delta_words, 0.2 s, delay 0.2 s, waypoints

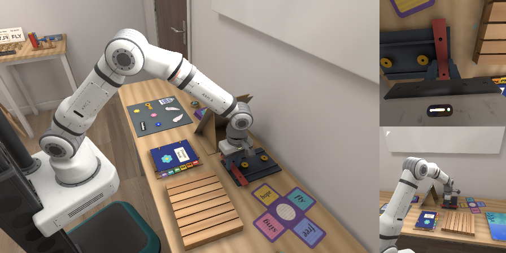R 149 641 573, 0 100 0, -92 0 -39, 26. Base. Camera 669, -1 62 78, 100 2 0

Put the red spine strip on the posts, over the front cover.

R up 5 close 26 B500500500
